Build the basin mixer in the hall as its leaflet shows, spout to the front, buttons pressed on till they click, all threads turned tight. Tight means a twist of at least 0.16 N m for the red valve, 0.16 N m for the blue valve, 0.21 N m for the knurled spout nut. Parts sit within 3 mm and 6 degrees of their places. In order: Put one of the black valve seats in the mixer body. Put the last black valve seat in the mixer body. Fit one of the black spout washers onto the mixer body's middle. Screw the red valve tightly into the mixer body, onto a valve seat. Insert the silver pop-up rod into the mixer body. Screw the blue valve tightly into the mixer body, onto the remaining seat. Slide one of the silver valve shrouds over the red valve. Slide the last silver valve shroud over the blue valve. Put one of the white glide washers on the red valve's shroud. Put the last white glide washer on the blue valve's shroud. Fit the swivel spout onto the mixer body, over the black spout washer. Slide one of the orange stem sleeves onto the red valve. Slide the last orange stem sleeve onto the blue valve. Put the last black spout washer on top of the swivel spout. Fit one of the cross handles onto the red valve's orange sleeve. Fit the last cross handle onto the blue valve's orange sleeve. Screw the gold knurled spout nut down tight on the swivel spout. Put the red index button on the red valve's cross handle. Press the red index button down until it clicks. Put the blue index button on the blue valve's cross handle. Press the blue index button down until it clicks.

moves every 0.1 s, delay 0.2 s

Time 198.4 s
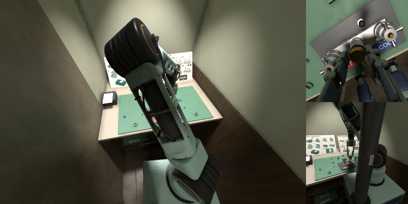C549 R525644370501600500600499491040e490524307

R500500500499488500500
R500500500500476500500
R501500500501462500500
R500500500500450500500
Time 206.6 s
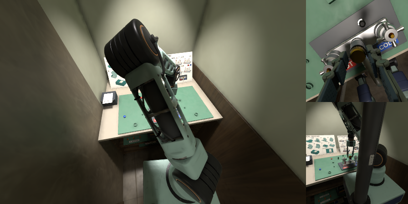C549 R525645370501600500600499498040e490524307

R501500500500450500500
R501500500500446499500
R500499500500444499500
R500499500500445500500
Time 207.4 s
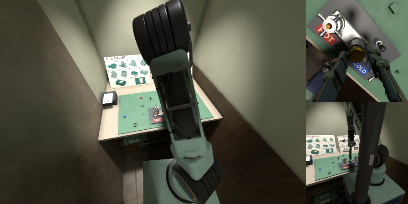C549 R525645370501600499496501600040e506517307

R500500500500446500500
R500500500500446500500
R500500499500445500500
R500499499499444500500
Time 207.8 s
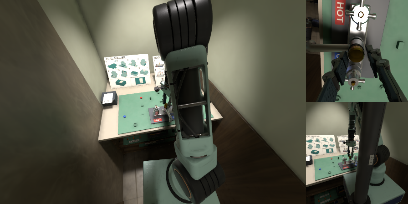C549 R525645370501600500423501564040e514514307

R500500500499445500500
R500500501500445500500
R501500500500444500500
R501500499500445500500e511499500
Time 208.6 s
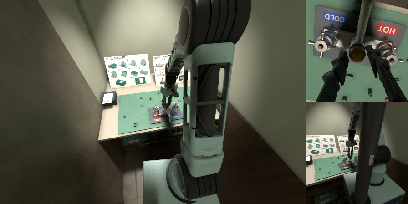C549 R525645370501600499437500422040e527513308

R500500500500445500500
R501500500500444500500
R501500499500444500500
R500500500499445500500
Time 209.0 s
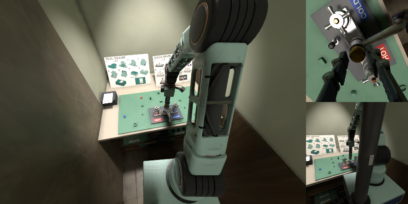C549 R525645370501600500515500401040e533513308

R500501500499444500500
R500501500500444500500
R500500499500447500500
R500499500500457500500
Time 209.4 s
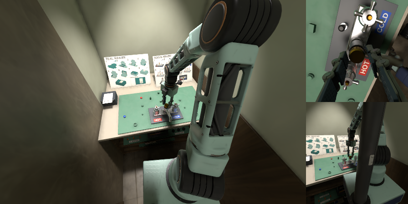C549 R525645370501600500588499453040e539514309

R500500500500468500500
R500500500500483500500
hold
hold
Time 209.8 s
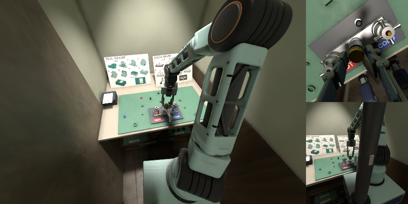C549 R525645370501600500600499491040e543514309

R500500500500500500480
hold
hold
hold
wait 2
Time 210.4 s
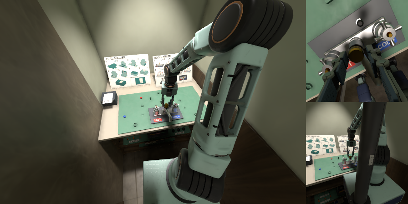C549 R525645370501600500600499491040e543514309

hold
hold
hold
hold
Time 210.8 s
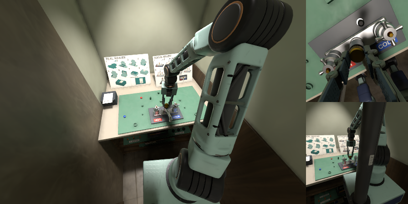C549 R525645370501600500600499491030e543514309

R502500500500512500500
R502500500500525500500
R501500500500539500500
R501500500500551500500
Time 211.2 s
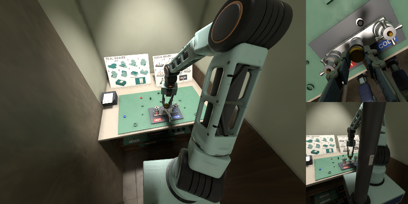C549 R525645370501600500597499474030e542514309

R501500500500555500500e482498499
R501500500500556500500
R501500500501556500500
R501500500501556500500
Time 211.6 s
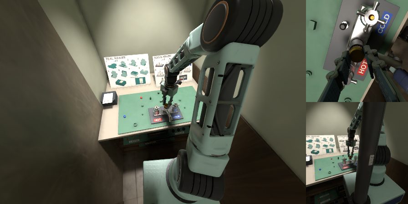C549 R525645370501600499550499413030e535513308

R501500500501556500500
R501500501501555500500
R501500501501556500500
R501500501501555499500
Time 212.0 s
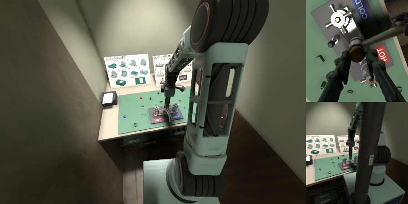C549 R525645370500600499468499405030e530513308

R500500501500555499500
R500500501500556499500
R500500501501556499500
R500500501501556500500
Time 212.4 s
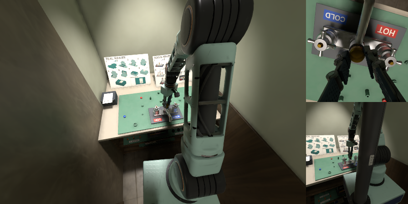C549 R525645370500600499408500460030e524513308

R500500501501556499500e481502499
R500500501500555499500
R500500501500555500500
R500500501500555500500
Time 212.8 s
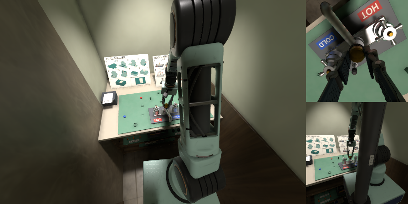C549 R525645370500600499405501532030e517514307

R500500501500555499500
R500500501500555499500
R500500501500556499500
R500500501500555500500e479507499
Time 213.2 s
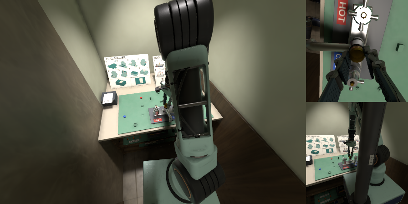C549 R525645370500600499470501596030e510515307

R500500501500555500500
R500500501500555499500
R500500501500555500500
R500500501500555500500
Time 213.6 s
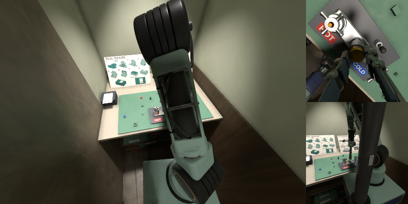C549 R526645370500600499542500591030e501518307

R499501501500554500500
R499501501500554500500
R499500501500544500500
R499500501500531500510
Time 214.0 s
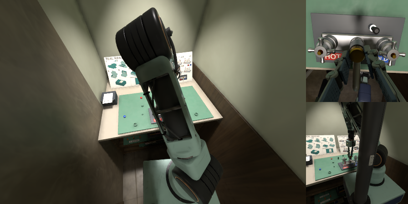C549 R526645370501600500598499521030e493523307

R499500501500517500500
hold
hold
R500501499500497500500
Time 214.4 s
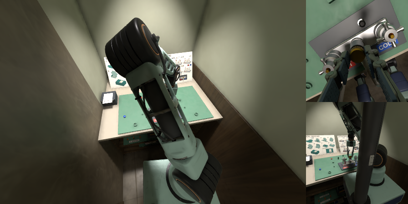C549 R525645370501600500600499491040e490525307

R500501500500488500500
R500500500500476500500
R501500500500462500500
R500500499500451500500
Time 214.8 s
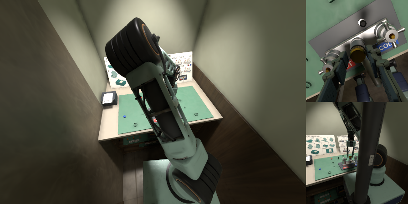C549 R525645370501600500600499509040e492523307

R500500500500445500500
R500500500500445500500
R501499500500444500500e516492500
R501499500500444500500
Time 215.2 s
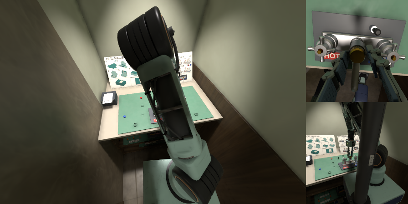C549 R525645370501600500572500570040e501519307

R500500500500444499500
R500500500500445500500
R500500500500446500500
R501500500500445500500
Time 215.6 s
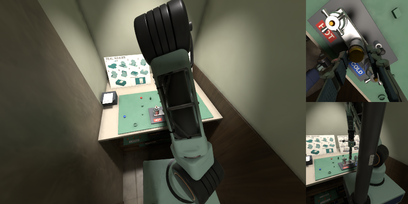C549 R525645370501600500485501599040e508516307

R500500499499445500500
R500500500500445500500
R500500500500445500500
R500500499500445500500
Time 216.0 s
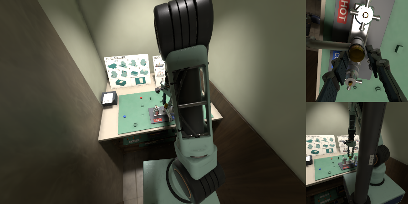C549 R525645370501600500417501555040e515514307

R500500500500445500500
R500500500500445500500
R500500500500445500500
R501500500500445500500
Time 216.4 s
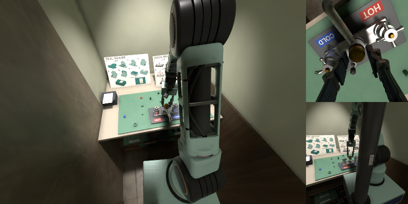C549 R525645370501600500403501475040e522513308

R501500500499444499500
R500500500499444499500
R500500500500444500500
R500500500500444501500
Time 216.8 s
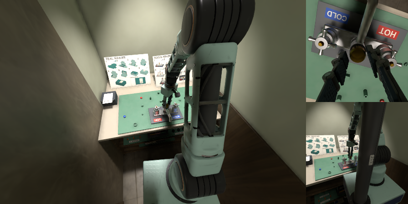C549 R525645370501600499445500417040e528513308

R500500500500445500500
R500500500500445500500
R500500499499445500500e511501501
R501500500499444500500
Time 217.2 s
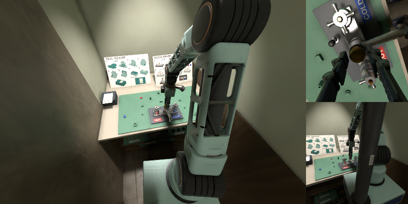C549 R525645370501600500525500403040e535513308

R500500500500445500500
R500500500500446500500
R500500499500456500500
R500500500500469500500
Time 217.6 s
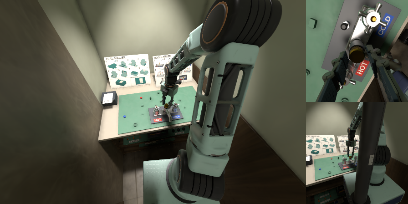C549 R525645370501600500593499463040e540514309

R500501500500483500500
hold
R500500500
R500499500500501500480
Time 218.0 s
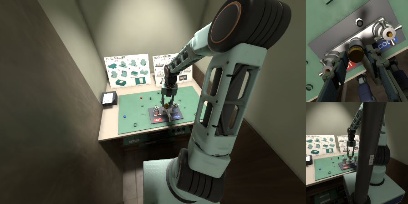C549 R525645370501600500600499492040e543515309

hold
hold
hold
hold
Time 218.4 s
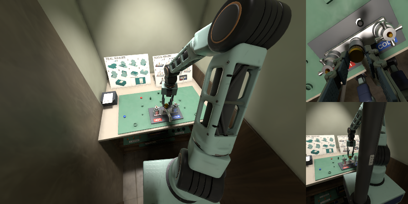C549 R525645370501600500600499491030e543514309

hold
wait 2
R502500500500511500500
R502500500500525500500
R501500500500540500500
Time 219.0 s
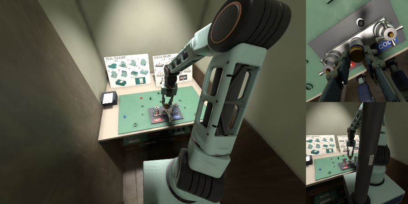C549 R525645370501600500599499485030e542514309

R501500500500551500500
R501500500500555500500
R501500500500555500500
R501500500501555500500
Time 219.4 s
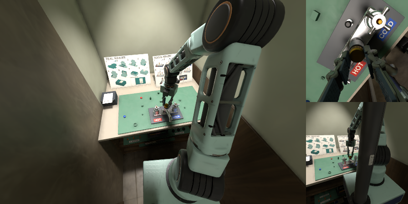C549 R525645370501600499574499432030e537514309

R501500500501555500500
R501500500500555500500
R501500501500556500500
R501500501500556499500e481500499
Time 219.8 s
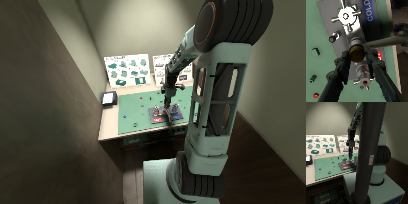C549 R525645370500600499499499400030e532513308

R500500501500556499500
R500500501500556500500
R500500501501556500500
R500500501501555500500
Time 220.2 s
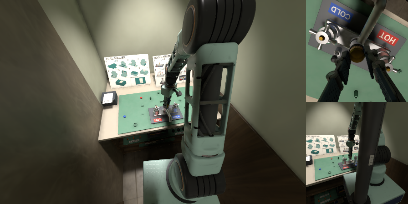C549 R525645370501600499425500434030e525513308

R500500501500555500500
R500500501500555500500
R500500501500555500500
R500500501500555499500
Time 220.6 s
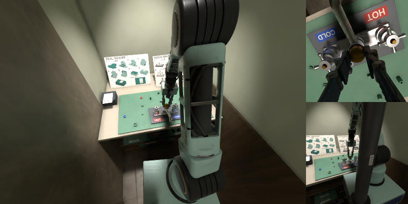C549 R525645370500600499403500523030e519514308

R500500501500555499500
R500500501500556500500e480505499
R500500501500556500500
R500500501500555499500
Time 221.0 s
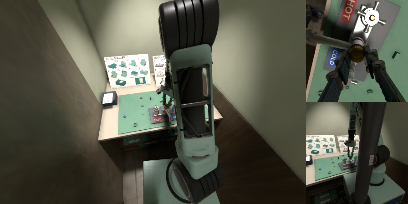C549 R525645370500600499442501582030e512515307

R500500501500555499500
R500500501500555499500
R500500501500555500500
R500500501500556500500
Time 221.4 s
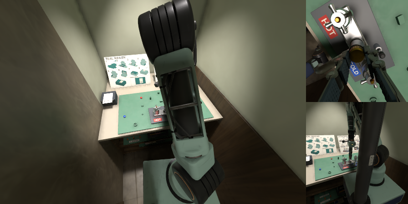C549 R525645370500600499522501598030e504518307

R500500501500556500500
R499500501500556500500
R499500501500553500500e476513501
R499500501500545500500
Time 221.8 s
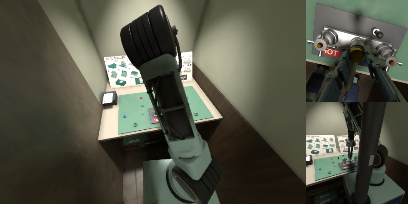C549 R526645370500600499592500540030e495521307

R499500501500531499510
R499500501500517500500
R499500501500506500500
hold
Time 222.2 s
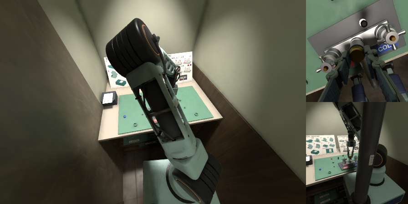C549 R526645370501600499600499493030e489525307

hold
hold
R500501499500497500500
R500501499500488500500
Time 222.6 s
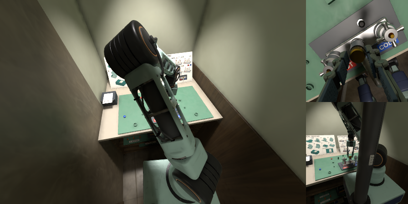C549 R525645370501600500600499491040e489525307

R500500500500476500500
R501500500500462500500
R501500500500450499500
R500500500500446499500
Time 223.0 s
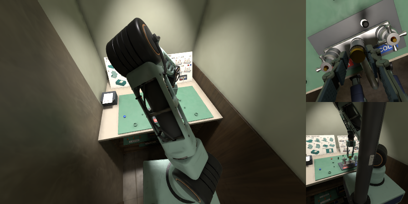C549 R525645370501600500599499517040e493523307

R500500499500445500500
R500500500500444500500
R500499500500444500500
R500499500499445500500
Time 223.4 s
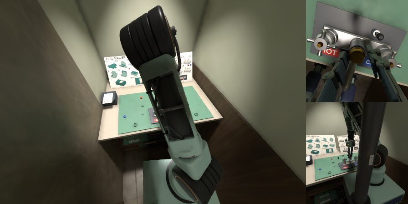C549 R526646370501600500556500583040e502518307

R501500500499445500500
R501500500500444500500
R500500500500446500500
R500500499500445500500
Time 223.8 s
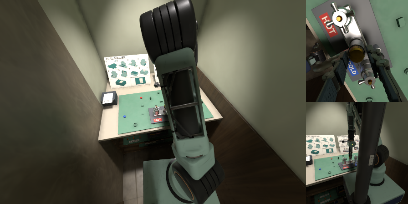C549 R526645370501600499465501594040e510516307

R500500500500445500500
R500500500500445500500
R500500500499445500500
R500500500499445500500
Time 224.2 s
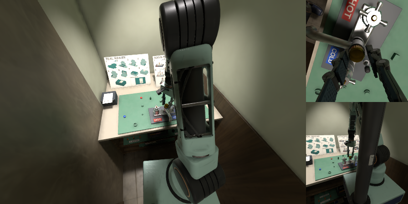C549 R525645370501600500411501546040e517514307

R500500500500445500500
R501500500500445500500
R500500500500444500500
R500500500500445500500e511499500
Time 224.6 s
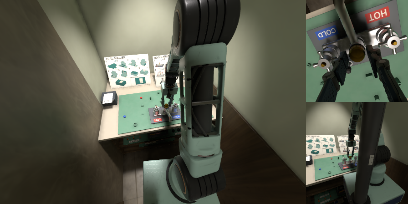C549 R525646370501600500411501455040e524513308

R500500499500445500500
R500500499499445500500
R501500500499445500500
R501500500500445500500
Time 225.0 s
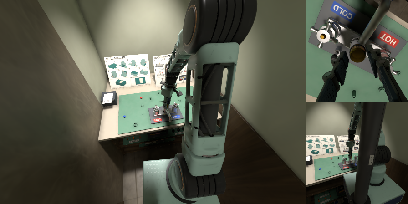C549 R525645370501600499474500404040e530513308

R500500500500445500500
R500500500500446500500
R500500500500446500500
R500500500499444500500
